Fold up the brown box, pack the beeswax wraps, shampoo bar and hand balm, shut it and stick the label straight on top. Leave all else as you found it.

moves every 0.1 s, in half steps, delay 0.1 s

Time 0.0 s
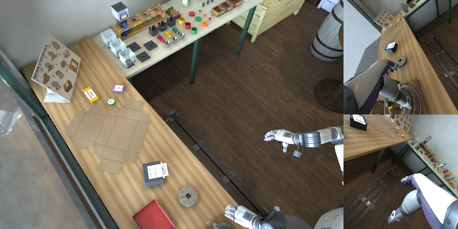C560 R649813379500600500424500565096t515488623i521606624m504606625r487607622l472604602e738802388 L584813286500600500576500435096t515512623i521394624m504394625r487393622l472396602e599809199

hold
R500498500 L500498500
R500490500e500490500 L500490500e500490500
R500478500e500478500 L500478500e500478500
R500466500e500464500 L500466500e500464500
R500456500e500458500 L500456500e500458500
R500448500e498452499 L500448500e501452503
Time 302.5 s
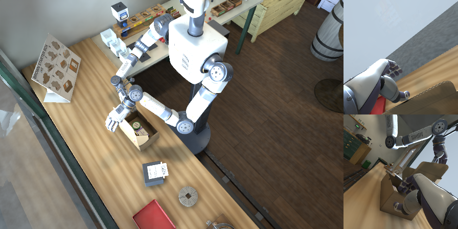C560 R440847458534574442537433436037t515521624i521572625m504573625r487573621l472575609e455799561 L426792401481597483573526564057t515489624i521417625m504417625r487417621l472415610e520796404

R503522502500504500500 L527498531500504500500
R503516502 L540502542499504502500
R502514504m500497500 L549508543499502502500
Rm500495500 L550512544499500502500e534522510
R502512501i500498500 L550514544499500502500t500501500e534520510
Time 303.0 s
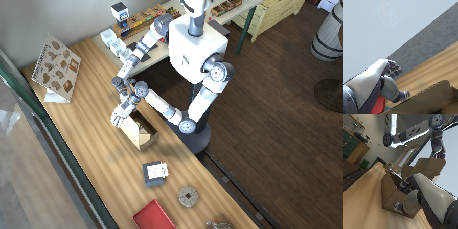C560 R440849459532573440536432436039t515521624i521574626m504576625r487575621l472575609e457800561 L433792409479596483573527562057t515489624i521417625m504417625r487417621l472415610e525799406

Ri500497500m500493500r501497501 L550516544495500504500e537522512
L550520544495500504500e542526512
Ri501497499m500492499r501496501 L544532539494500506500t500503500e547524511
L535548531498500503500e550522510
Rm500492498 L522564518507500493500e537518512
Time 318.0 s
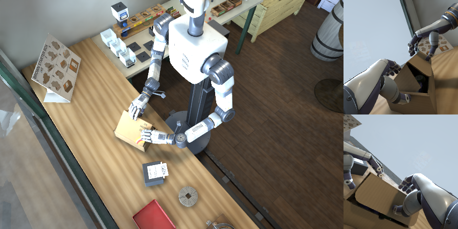C560 R450828433471584454455446429051t515512624i521578626m503579625r487577622l473574609e480810555 L468839408439570536577564507073t515497624i521409625m504409626r487409622l473407608e584813432

R502506494508496495500t501510499i500495499m501498499
R503508492511494493500t501517498i500492499m500496499 L501496498500496500500
R503510492513494491500t501519497i500492499m500495499 L504486493500490500500
R502508494509496494500t500498501i500503501m500501501 L504480493500486500500
R502506497505498496500t500491502i500505501m500502501 L497476498500484500500i500499500e516496508
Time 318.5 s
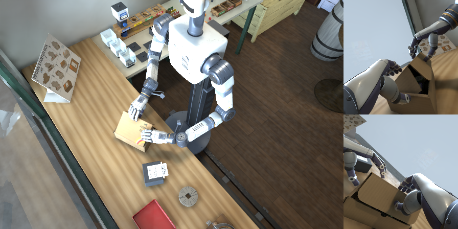C560 R451829432477588460456453424032t515526623i521573625m504574624r488578621l473579609e474810553 L468838408437570533577564510072t515497624i521411625m504409626r487409622l473407608e585813433

Rt500487502 L490482505500488500500i500498500e513496499
Rt500491501i500502500 L487492509e506496490
Rt500494500 L489506507e501498491
L493516503e498500496
R500500500t500499500 L497522501
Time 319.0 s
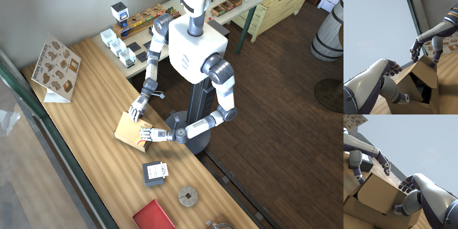C560 R451830432478589461455455423050t515513625i521578626m504577625r488578621l473579609e473809552 L466836409435570529576564515073t515497624i521410625m504409626r487409622l473407608e587812433

L500522500
Rt501502500 L499522502
Rt501503499 L497520501t498506500
Rt501503499 Lt497509500
Rt501503499 Lt495512499
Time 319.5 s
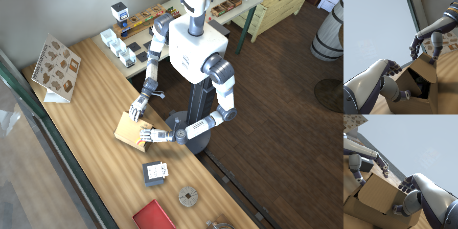C560 R452830432478589461455455423049t515513624i521578626m504577625r488578621l473579609e473809552 L466838409435570529576563515064t519489625i521410625m504409626r487409622l473408608e586812433

Ri500499500 Lt494514499
Rt500506500i500496500m500499500 Lt493516499
Rt500508500m500498500r500493500l500494500 Lt492517498
Ri500496499 Lt492519498
Rt500507499i500495499m500496499r500493500l500493500 Lt491519497
Rr500499500 L500514500t491520497
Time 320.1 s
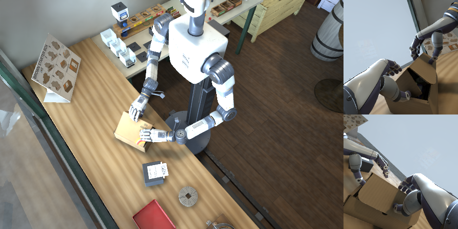C560 R451830432478589460455455423043t515518624i521575626m504576625r488574622l473575609e473809552 L466838409435570530576564516066t518490625i521410625m504409626r487409622l473408608e586812433

R499502497500498500500r500499500 Lt491521497
R499502494499496502500t500503500m500498500l500499500 L500518500t490522496
R496502491497494501500i500497500l500499500 L501522498t490522496
R497504486496496502500
R495506485496498502500m500498500l500498500 Lt490522495
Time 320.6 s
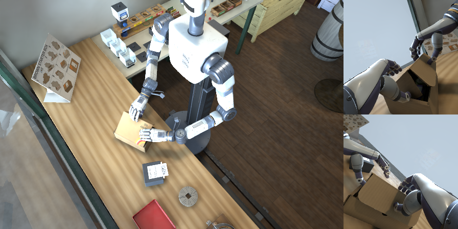C560 R451830431478589459457454422038t515520624i521573625m504573625r488572622l473571609e472809552 L466838409435570530575564516068t517492625i521410625m504409626r487409622l473408608e586812433

R496508483t501503500m500499500l500501500 L501522498
R493508484497500501500t501501500i500502500m500501500r500502500l500504500
R493508484496500502500t501500500i500503500m500502500r500503500l500506500 Lt490521495
R493508484496500502500l500505500 Lt490519495
R495506482496500502500t502501500 Lt490517496
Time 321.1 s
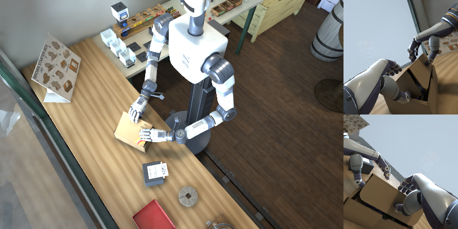C560 R451831429477587456459451423039t513519624i521573625m504573625r488573622l473574609e472810551 L466838409435570530576563516067t517492624i521410625m504409626r487409622l473408608e586812433

R493504484 Lt490515497
R496504488497500501500 Lt490515497
Rt504503500
Rt504503501
Rt504504501
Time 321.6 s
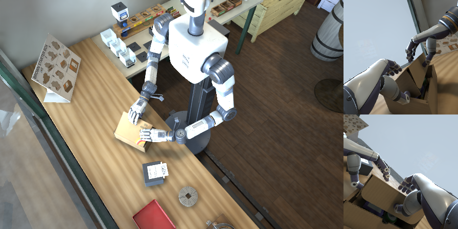C560 R450831427476586455460449424041t513518624i521574625m504574625r488575622l473577609e473810550 L466838409435570530576563516066t517491622i521410625m504409626r487409622l473408608e586812433

Rt504503501i500501500m500501501r500501500l500501500
R499510497496500502500
R502518501491500504500t504503500
R504526505487502506500
R505530508486502508500e553504517
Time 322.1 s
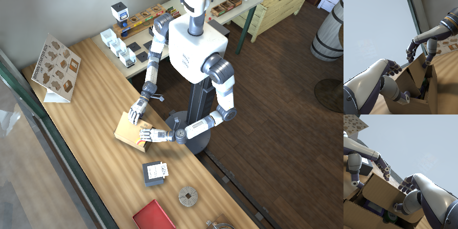C560 R450832427475584452461446426042t516518625i521575625m504575626r488576622l473577609e476810551 L466838409435570530576563516066t516491622i521410625m504409626r487409622l473408608e586812433

R505530508487500509500t501502499e558504513 Lt489516498
R503532507489500507500m500500499e568504508
R502528504491500504500t500501499e561504501
R502518501
Ri500498500
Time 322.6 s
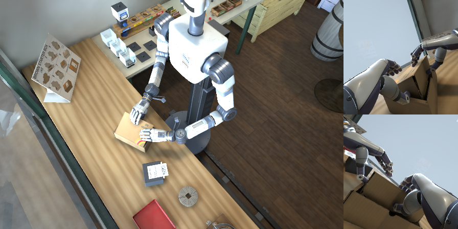C560 R451838429470577444464436432043t517518624i521576625m504576625r488576622l473577609e490811553 L466838409435570530576563516066t516491622i521410625m504409626r487409622l473408608e586812433

Rt499503500i500499500r500495500l500496500
Rt499507500i500497500
R498504499503500499500t500505500r500497500l500498500
R497500512510500495500t500501500i500499500m500499500r500501500l500502500
R499498528518500490500t501498500i500501500m500501500r500502500l500504500 L500514496
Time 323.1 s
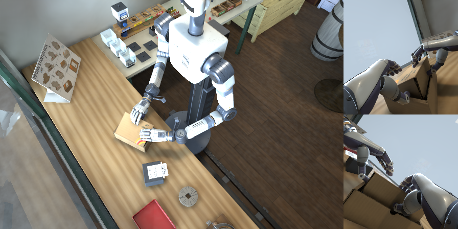C560 R452838430470577444464436432043t516519625i521576625m504577625r488575622l473574609e491811554 L466838409435570530576563516066t516491622i521410625m504409626r487409622l473408608e586812433

R503504533522500488500t500496500i500503500m500503500r500504500l500506500 L503502495
R508516529522500488500t500499500i500499500m500500499r500501500l500502500 L511488490497498498500t494511500i500508500m500507500r500507500l500509501
R511522524521500489500t500497500i500501500m500501500r500502499l500503500 L543474477494496487500t498507501i500513500m500512499r500512500l500514501
R515524521517500492500t500490500i500508500m500508500r500510499l500510500 L570470468492494476500t502504502i500513500m500512500r500512500l500513501e567472476
R513522517513500494500t499487500i500513499m500513500r500514500 L574476473489490462500i500511500m500512500r500512500l499505500e557476489
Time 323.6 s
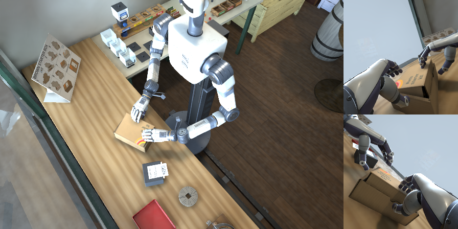C560 R453842437478589459458454422054t516514625i521582626m504583625r488580622l472582610e477808560 L473835405441576526581557516064t513499624i521421625m504419625r487419622l473420609e594809430

R510522514508500495500i499513499m500513500r500511500l501507499 L563490483483486452500t503492501i500502500m499500500r500505500l500502500e526490514
R504520509505500496500i500509499m500509500l500505498 L558498487480482442500t501497500i500502500m500502500l500501500e503502528
R502524508 L558504482480480438500t501488500i500502500m500503500r500502500l500503500e485508528
R501522503m501501500 L561506479481480436500t500488500e473512516
R502520501i500499500m500498500l499504499 L559506478482482439500t500487500
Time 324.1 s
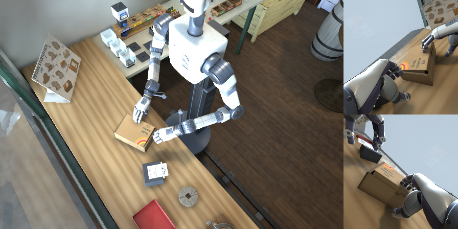C560 R455846440480591462457458420079t515503625i521596625m504598625r488592622l473589609e477807561 L488834401476597509595522522051t515491624i521426625m504425625r487425622l473423609e597808434

R500514500i499497501m500496500 L542502486486486455500t500494500i500504500m500502500
R500512500i499496501m500495500 L518502495t501483497i500510498m500506498
R500508500i500496501m500494500 Lt500498500i500501500m500501500
Ri500496500m500494500 Lt500499500i500497500m500499500
Ri500496500m500494500 Li500494501
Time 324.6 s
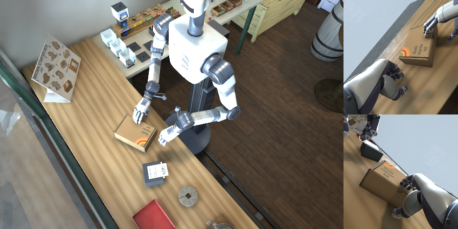C560 R455849440480591462457458420077t515503625i521594625m504596625r488591622l472593608e479807561 L496835398500600500596500529030t516476624i521432625m504430625r487427622l473424609e592810434

Ri500495500m500493500
hold
Rm500494501
hold
R497488501507500497500t500509500i500489500m500489500r500490500l500491501 L509500489500506507500t500498500r500503500l500503500
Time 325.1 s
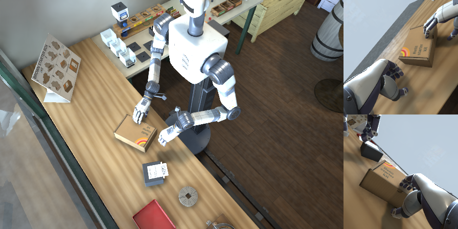C560 R455849440480591462457458420073t515503625i521590625m504591625r488591622l472593608e479807561 L496835399500600500596500529036t515479624i521428625m504428625r487427622l473424609e592810434

R492458502522500488500t500511500i500487500m500488500r500488500l500488501 L528498463499522523500t500490498i500504499m500502499
R483434501534494484500t500511500i500488500m500488500r500488500l500487500 L546496439497534538500t500497500i500501500m500501500e608440441
R472434496537480486500t500510500i500495500m500490500r500489500l500491500 L550492428497536546500t501489498i500506499m500503499e611426433
R460446496535470489500t500508500i500495500m500495500r500495500 L549492427497532546500t500502501i500499501m500499501e588428442
R448456496531464491500t500502500m500496500r500495500 L545494425496522547500t500493499i500504500m500502500e558450472
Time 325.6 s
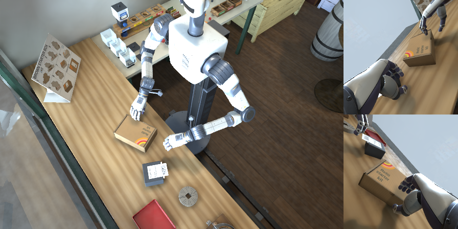C560 R452838441491598482461480410044t515516625i521576625m504575625r488576622l472577609e462805556 L504834387475597501597525507025t516471623i521432625m504430624r487430622l473427609e609801425

R442464499529460492500t500503500r500498500 L547496418494510551500t499506501i500498501m500500501e525482513
R436470497528456494500t500504499i500498500m500497500 L548500412494496555500m500501500
R432470495527450495500t500501500i500499500m500499500 L548504409493480560500
R432474495525446494500t500501500 L533514417494472558500
R431480497519442496500 L506534435496474547500
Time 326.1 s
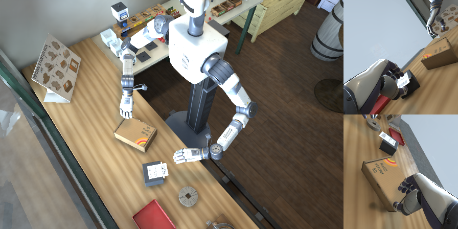C560 R437830441497600504497504400036t515521624i521572625m504572625r488573622l473575609e434790546 L514833366435576495576565505030t515475624i521430626m504430625r487430622l473427609e613799429

R432488499514440497500 L477550455496482536500
R435496502508438498500 L455558474497492524500
R439502504504438498500 L454552487496498514500
R440504505501438498500 L472532496498500506500
R442506506498438499500
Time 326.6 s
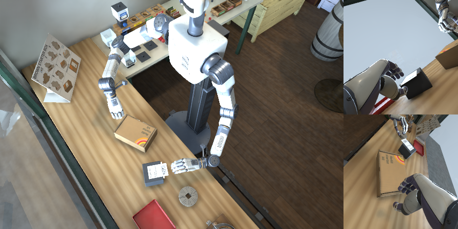C560 R419828442494599512551513415036t515521624i521572625m504572625r488573622l473575609e422778535 L507844356419557485556582510031t515476624i521430626m504430625r487430622l473427609e589811433

R441508508498438499500
R448508507498444499500
R469504504498466499500
R488502500
hold
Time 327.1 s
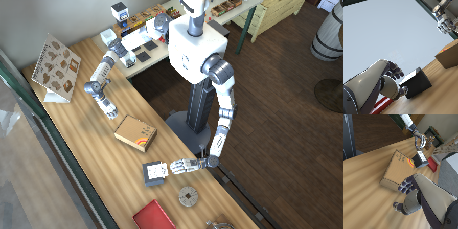C560 R409830443492599508578511439036t515521624i521572625m504572625r488573622l473575609e420775527 L507844357420558485557582511031t515476624i521430626m504430625r487430622l473427609e589811434

hold
hold
hold
L477514495t500496500i500505500m500505500r500505500l500505500
L453524492
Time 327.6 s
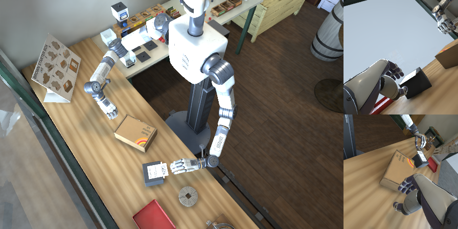C560 R409830443491599508578511439036t515521624i521572625m504572625r488573622l473575609e420775526 L507844357420558485557582511031t515476624i521430626m504430625r487430622l473427609e589811434

L440520490
L447508490t500498500i500503499m499500500l500502500
L468500494t501493499i500505499m500501500
Lt500499500i500501500
Lt501495499i500503500m500503500
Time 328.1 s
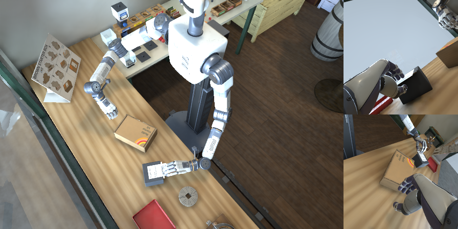C560 R409830443491599508578511439036t515521624i521572625m504572625r488573622l473575609e420775526 L495848355420558485557582511018t515469624i521438625m504435625r487434622l473433609e581813430

Lt500498500i500503500m500505500r500505500l500505500
Lt500498501i500504500
Lt499499501i500504500m500505500r500505500l500505500
Lt499498500i500504500m500505500r500505500l500506500
Lt500496500i500504500m500505500r500505500l500506500
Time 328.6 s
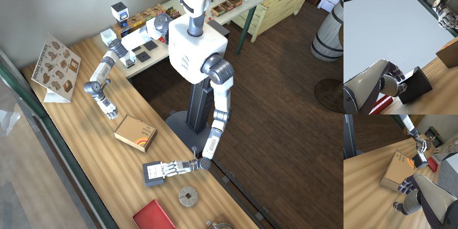C560 R409830443491599508578511439036t515521624i521572625m504572625r488573622l473575609e420775526 L496848355420558485557582511010t515467624i521442625m504441625r487440622l473438609e581813430

Lt500496500m500505500r500505500l500506500
Lt500496500i500499500m500500499r500505500l500506500
Lt500496500m500499499r500505500
Lt500496500r500504500
Lt500495500r500501500
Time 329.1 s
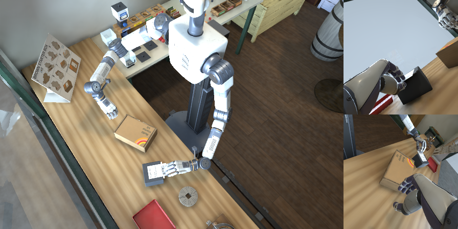C560 R409830443491599508578511439036t515521624i521572625m504572625r488573622l473575609e420775526 L496847355420558485557582511005t515462625i521442625m504442625r487446622l472447610e581813430

Lt500498499i500501499r500502499l500499500
Lt501493498i500504499m500501500
Lt501493497
Lm500502499r501503499
Li500503499
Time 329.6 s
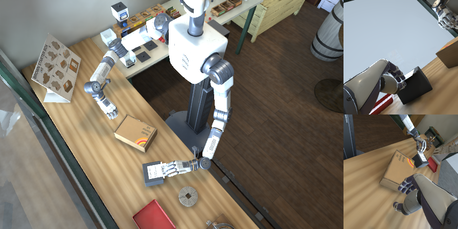C560 R409830443491599508578511439036t515521624i521572625m504572625r488573622l473575609e420775526 L496847355420557485557582510002t515460624i521444625m504442625r487446622l473446610e581813430

hold
Lt501492498i499504499
Lt501491497m500502500
Lt501490497i499505499
Lt501489496i500506498m500503499r500504498
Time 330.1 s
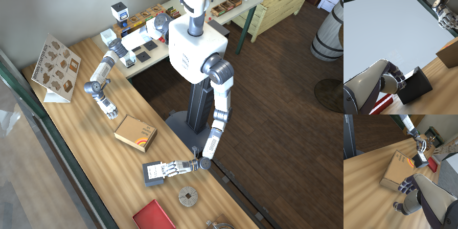C560 R409829443491599508578511439036t515521624i521572625m504572625r488573622l473575609e420775526 L496847355419557485556582510001t515460624i521444625m504443625r487446622l473446610e581813430

L501496498t501488496
L504486500t501487495i500507497m501504498l500501500
L511476502e524494503
L517470503e530494505
L528456504e540490508
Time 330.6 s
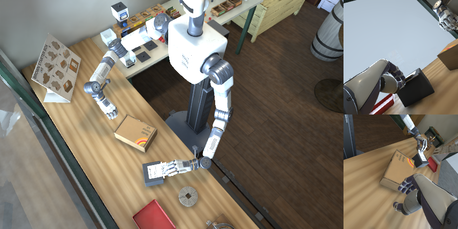C560 R408830443491599508578511439036t515521624i521572625m504572625r488573622l473575609e420775526 L497844355420558485557582511000t515456623i521445625m504444624r487448621l473447610e582813430

L539436506t501491497i499508497e550488515
L545424507e556482516
L544426509e557480515
L532444506
L515472502
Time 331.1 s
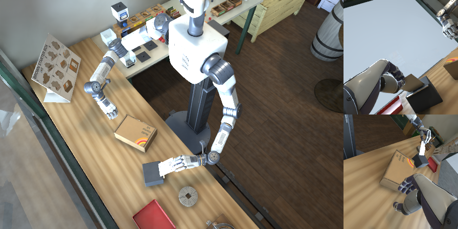C560 R409830443491599508578511439036t515521624i521572625m504572625r488573622l473575609e420775526 L506828357420558485557581511000t515456623i521445625m505444624r487450621l473447610e595809434

hold
hold
hold
B500499500
L502500501 B500490499
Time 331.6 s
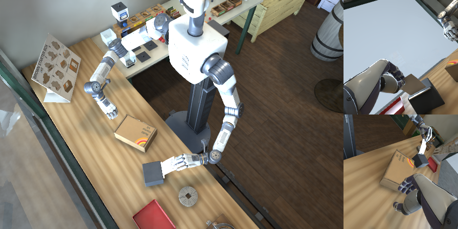C560 R409830443491599508578511439036t515521624i521572625m504572625r488573622l473575609e420775526 L507826357420558485557582511000t515456623i521445625m505444624r487450621l473447610e597808434

B500475499
B500461498
Lt501493497m500504499 B500456497
B500462497
B500477499
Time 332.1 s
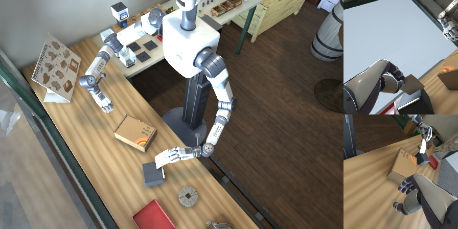C560 R398830456491599507578511438036t515521624i521572625m504572625r488573622l473575609e412775537 L496826370420558486557582510000t515456623i521445625m505444624r487450621l473447610e589808444

hold
hold
hold
hold
hold
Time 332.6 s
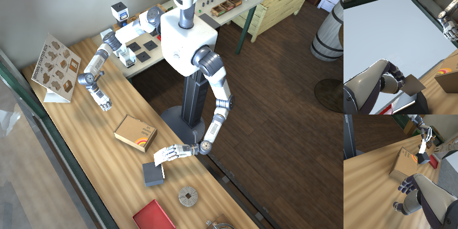C560 R397829457491599508578512438036t515521624i521572625m504572625r488573622l473575609e408775542 L495827371419557486556582511000t515457623i521446625m504445625r487450621l473447610e585808449

hold
hold
hold
L485494531500498496500
L465484570501494491500
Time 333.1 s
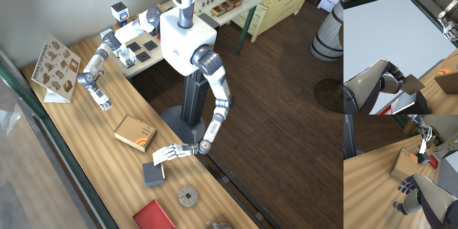C560 R397829458491599508578512438036t515521624i521572625m504572625r488573622l473575609e408775542 L495826372420558486557582510000t515457623i521446625m504445625r487450621l473447610e585808449

L451478599501492487500
L450478606501492487500e532482558
L448480602499488490500e540476542
L443484601498484492500e537476531
L439490594497476498500e495492563
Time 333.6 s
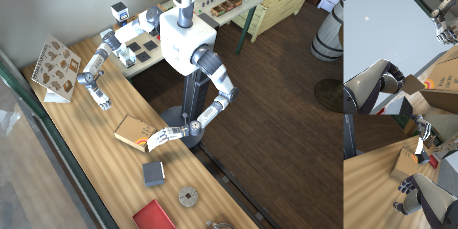C560 R396830459491599508578511438036t515521624i521572625m504572625r488573622l473575609e408775542 L482822396427566480564575516000t515457623i521446625m504445625r487450621l473447610e592805461

L434494586495468504500e451506604
L438498565493468507500e445510588
L447502547493472507500e492506495
L458510533493474507500
L459516528494470510500
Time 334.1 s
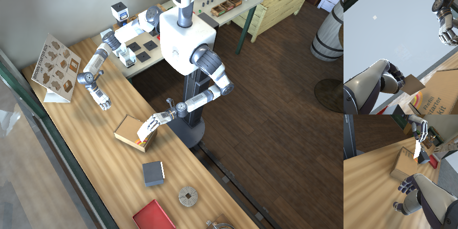C560 R396830459492599507578511438036t515521624i521572625m504572625r488573622l473575609e408775542 L468821413433562459556579527000t515457623i521446625m504445625r487450621l473447610e587804475

L453512529491466514500e456526479
L444510536490464512500e434530492
L443512537490462512500e422530489
L444514533489462514500e410530488
L446516530490462515500e400526494
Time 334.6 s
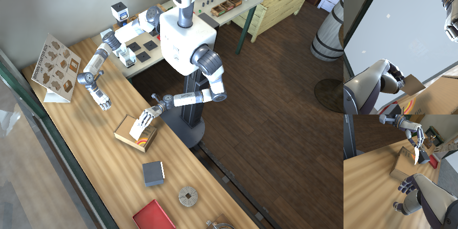C560 R396829459491599508578511438036t515521624i521572625m504572625r488573622l473575609e408775542 L455824420442551436537586535000t515457623i521446625m504445625r487450621l473447610e577810467

L447514528491462514500e392520505
L449512529493466512500e392512505
L466506521495478508500e425506502
L486502508498490503500e469502500
hold
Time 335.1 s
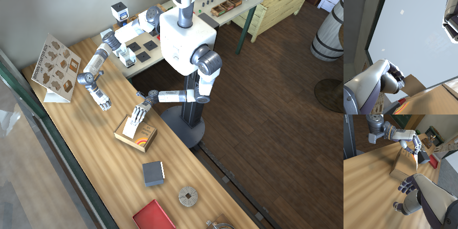C560 R396830459491599508578511438036t515521624i521572625m504572625r488573622l473575609e408775542 L445826426457540420519591536000t515457623i521446625m504445625r487450621l473447610e553815466

L504500498
hold
hold
R518500476 L490512501498500499500e488502485
R538500448 L486524503498500496500e478504472
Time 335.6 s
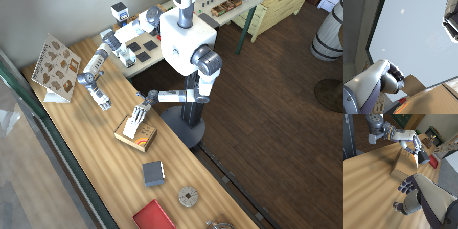C560 R396830458491599508578512438036t515521624i521572625m504572625r488573622l473575609e408775542 L445826425457541419519591536000t515457623i521446625m504445625r487450621l473447610e553815466

R557498425 L492534509e478504467
R558500419501500503500 L504536512e488502474
R564502417 L510538518e493502484
R562506424 L510538518e491502487
R559514433 L508540517e488502485
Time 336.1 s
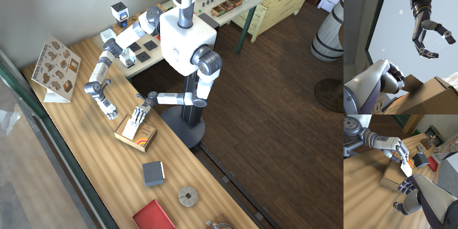C560 R410830440490599508578513438036t515521624i521572625m504572625r488573622l473575609e411777529 L445835428458540419520591535000t515457623i521446625m504445625r487450621l473447610e549815460

R550522447 L506538513e486500489
R531516470 L505524508
R514508490
hold
R499500502 L499500502
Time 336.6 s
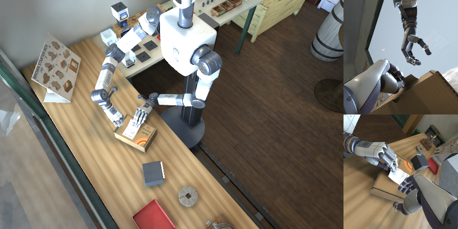C560 R419833431490599508578513438036t515521624i521572625m504572625r488573622l473575609e415779519 L446841430458541419520591535000t515457623i521446625m504445625r487450621l473447610e547815458

hold
R501500498
R520504487
R544508468 Lt501493498i500508497m500504498
R568512453
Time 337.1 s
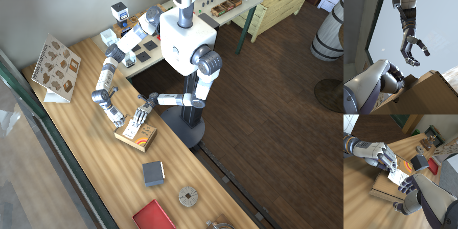C560 R421833430490599508578512438036t515521624i521572625m504572625r488573622l473575609e415779519 L446841431458541419520591535000t515457623i521446625m504445625r487450621l473447610e547815459

R575514445
R567526454
R544540468
R523544486 L500500500
R508540495 Li499506498
